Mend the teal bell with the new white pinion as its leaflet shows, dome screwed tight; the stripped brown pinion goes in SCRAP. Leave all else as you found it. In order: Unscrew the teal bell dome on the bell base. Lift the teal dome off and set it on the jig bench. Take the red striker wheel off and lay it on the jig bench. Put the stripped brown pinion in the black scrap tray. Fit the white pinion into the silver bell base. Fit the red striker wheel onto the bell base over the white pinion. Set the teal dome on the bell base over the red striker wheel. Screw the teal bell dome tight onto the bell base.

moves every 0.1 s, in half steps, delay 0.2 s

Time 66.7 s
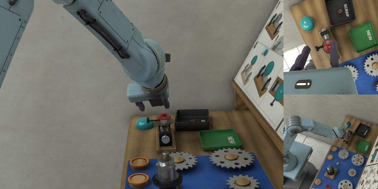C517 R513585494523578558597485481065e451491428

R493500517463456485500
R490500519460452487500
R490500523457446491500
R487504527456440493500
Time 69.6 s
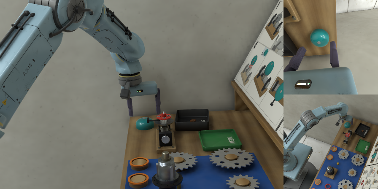C517 R489601522500600500400500491072e458512457

R504532500
R504524500
R504516500
R503506501
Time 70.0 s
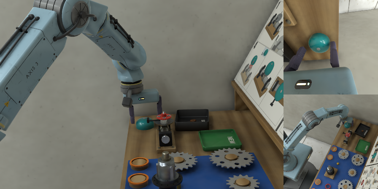C517 R490607522500600500400500491072e459515459

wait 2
R500500500
R500500500500502500460
R500500500500502500460
R500500500500500500460
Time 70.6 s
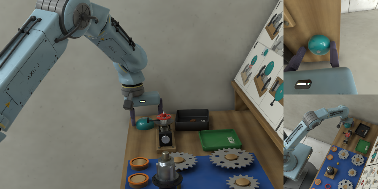C517 R491609522500600500400500491072e460516459

R500500500500500500460
R500500500500500500490
R500500500500500500490
R500500500500500500490
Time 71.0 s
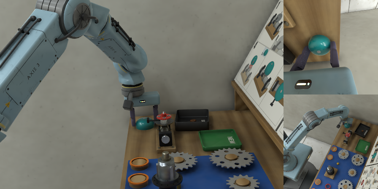C517 R491609522500600500400500492057e460516460

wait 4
R501476497500488500500
R503450489500472500500e493474479
R514430466500446500500e499458455
R524424447501424502500
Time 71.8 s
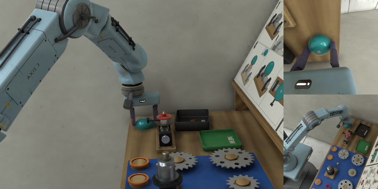C517 R491607522500600500401500488056e460515459

R537430432501414502500
R542444424500414500500
R546458423500416500500
R548466423500414500500
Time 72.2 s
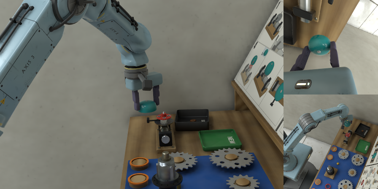C517 R496591512500600500420500441056e462506446

R548476428500416500500
R549486434500412500500
R549496443500410500500
R541504461500420500500
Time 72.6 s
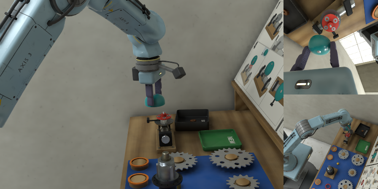C517 R505584495500600500471500404056e466501431

R529510478501434502500
R516516492500458500500
R505522497500482500500
R500522500
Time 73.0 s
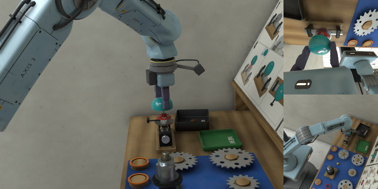C517 R514584485500600500530500405056e472502423

R500522500
R500516500
hold
hold
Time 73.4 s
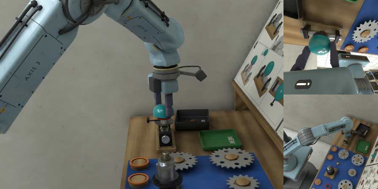C517 R515589485500600500538500407056e475504423

R498500501
R499500503
hold
hold
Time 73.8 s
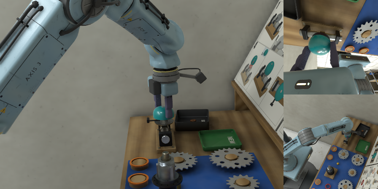C517 R514590485500600500538500407056e475504423

hold
R500504500
R500510500
R500512500
R500508500
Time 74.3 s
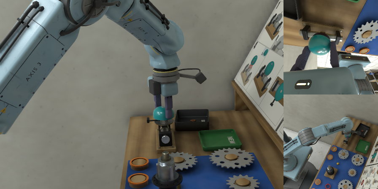C517 R514590485500600500537500407056e475504423

R500504500
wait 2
R495502498500520500500
R489502497500544500500
R482502496500570500500
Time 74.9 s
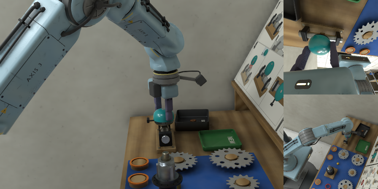C517 R514592485500600500537500407056e475505423

R477502499500590500500
R474502502500600500500
R476502506500600500500
R477502512501602502500
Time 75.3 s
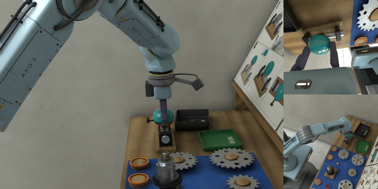C517 R511592485500600500489500401056e471502425

R479502515499604503500
R483502520498606501500
R487502523498608501500
R492502524499606503500
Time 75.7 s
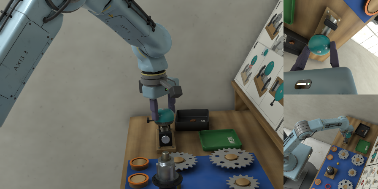C517 R506591487500600500423500436056e464499430

R496502527499608503500
R502502526499610503500
R507502526499614503500e478512545
R512502523499618503500e480516544
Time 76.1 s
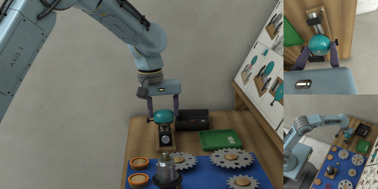C517 R505591493500600500401500512056e459499438

R517502520501618502500
R522502516501618502500
R523502510501618502500
R524502503501620502500
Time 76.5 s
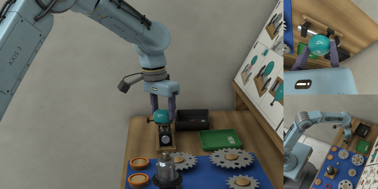C517 R508591498501600500445501584056e455502447

R526502498501620502500
R525502492501618502500
R521502485501618502500
R518502482501616502500
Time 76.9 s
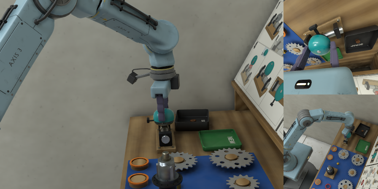C517 R514591498500600500531500595056e454506454

R513502477500616500500
R507502474498618501500
R501500472498620501500
R495498473498618501500
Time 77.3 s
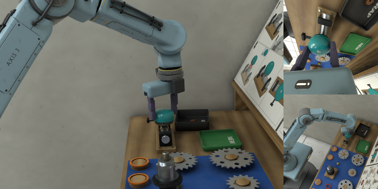C517 R518591494500600500593500537056e452509458

R489496474498616501500e463508528
R484494477501616502500e459510530
R478492480501616502500e459510530
R476490483501616502500
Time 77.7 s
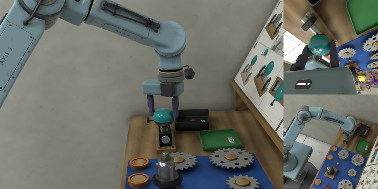C517 R518591488500600500587500450056e445510464

R479490490501590502500
R485490497501560502500
R491490500501532502500
hold
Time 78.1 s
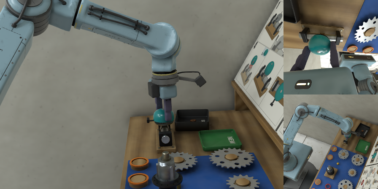C517 R514591485500600500530500405056e437513471

hold
R500490500502498499513
hold
hold
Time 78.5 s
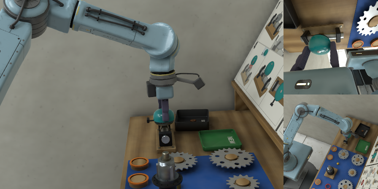C517 R512591485500600500510500400056e435515472

hold
hold
R500506496
R501510493498498501500
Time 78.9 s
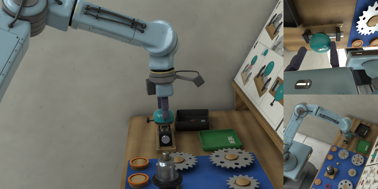C517 R512590485500600500511500401069e435514472

R508508494500474500500
R514504502500444500500
R522500509500416500500
R524500517500396500500
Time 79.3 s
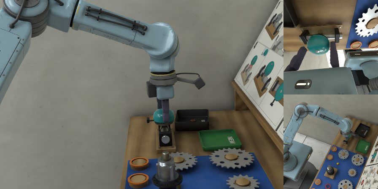C517 R513591484500600500519500402069e436513471

R524500521502386499500
R518500527502384499500
R512498532500382500500
R503500532500384500500
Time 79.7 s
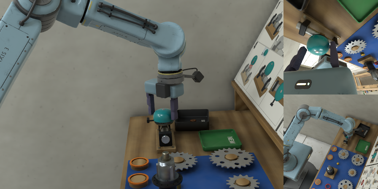C517 R518592487500600500580500440069e445511465

R497500533500384500500
R490500532500384500500
R483500529500384500500
R478500523501384502500
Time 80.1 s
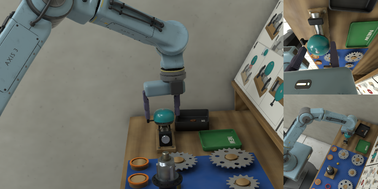C517 R519592494500600500597500525069e451510460

R473498518501386502500
R470498511502386499500
R466500504502382499500
R467500497500382500500
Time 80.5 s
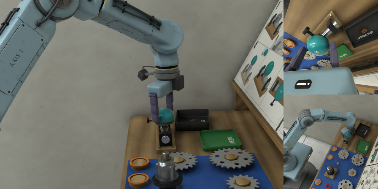C517 R515592499499600500543500590069e455508455

R469500491500384500500
R472500485500386500500
R477500478500386500500
R482500473500386500500
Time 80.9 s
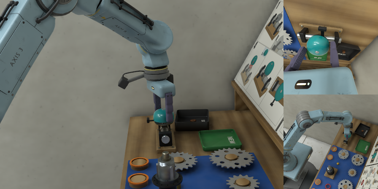C517 R508592499500600500456500590069e456503448

R487500471502390499500
R493500470502390499500e510488463
R500500469500390500500e514492466
R506500472500394500500
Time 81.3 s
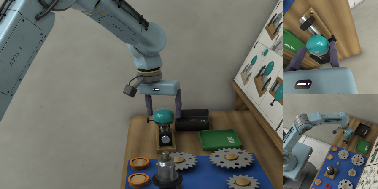C517 R504592494500600500403500526069e458500440

R513500473500396500500
R517500476500396500500
R521500480500398500500
R526500484501398502500
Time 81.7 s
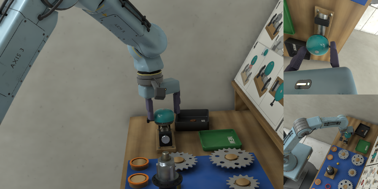C517 R504592488500600500415500448069e462498432

R527500491501400502500
R523500497502412499500
R520502503502428499500
R512500505500456500500
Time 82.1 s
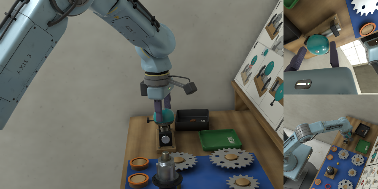C517 R510592484500600500476500403069e469501425

hold
R500498500500498500500
hold
R500500500500500500460
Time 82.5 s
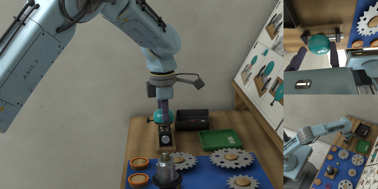C517 R512592485500600500511500401069e473503424

R500500500500500500460
R500500500500500500460
R500500500500502500460
R500500500500502500490
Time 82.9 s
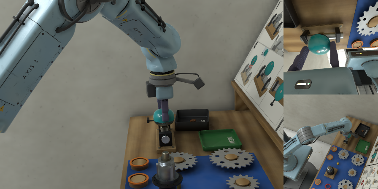C517 R512592485500600500511500401057e473503424

R502500499500500500490
R501500497500502500490
R495502498500526500500
R488502499500556500500
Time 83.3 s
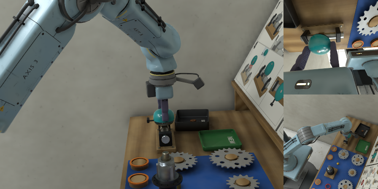C517 R512592485500600500511500401056e473503424

R483502502500580500500
R480502506500594500500
R479502511498604501500
R481502515498606501500
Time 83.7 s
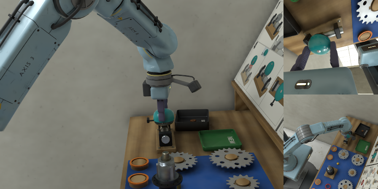C517 R510592485500600500475500403056e470501426

R485502519498606501500
R489502522498606501500
R492502524498608501500
R497502524499610503500
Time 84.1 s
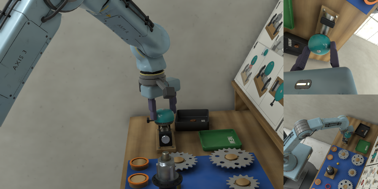C517 R505592488500600500414500450056e463499432

R502502526499612503500
R508502525499612503500e479512542
R513502520501612502500
R516502519501614502500
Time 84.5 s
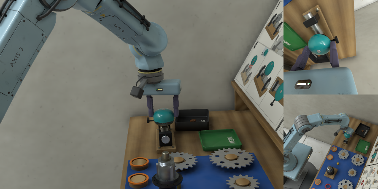C517 R505592494500600500404500530056e459500440

R522502516499616503500
R525502510499618503500
R525502505500618500500
R526502498500618500500
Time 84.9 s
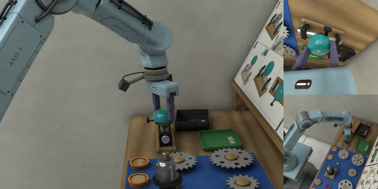C517 R509592498500600500460500592056e456504449

R525502492500618500500
R522502486500618500500
R520502483500618500500
R514502479500616500500
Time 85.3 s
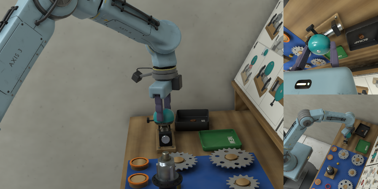C517 R515592498500600500545500589056e454507455

R510502475500616500500
R504502473501618502500
R500502473501618502500
R493502474498616501500e466510531
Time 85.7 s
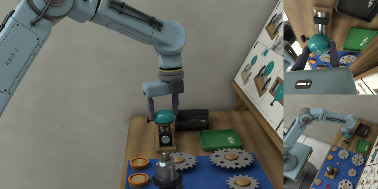C517 R518592493500600500598500521056e451509459

R488502477498618501500
R483502480498618501500
R478502484500614500500
R481502490500596500500
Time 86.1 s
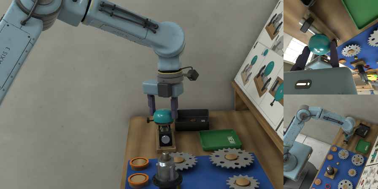C517 R517592487500600500578500437056e444511465

R484502495500574500500
R492502497500542500500
R500502500501514502500
hold
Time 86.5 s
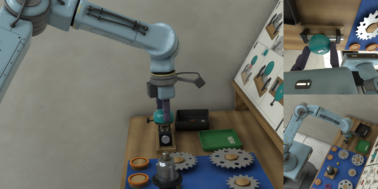C517 R512592485500600500516500401056e436514471

R503502501500500500500
R503502501500500500513
hold
hold
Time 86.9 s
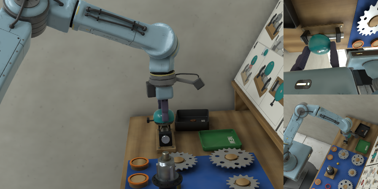C517 R512592485500600500510500401056e436514472

hold
R500500500
R500500496
R501502493502494499500
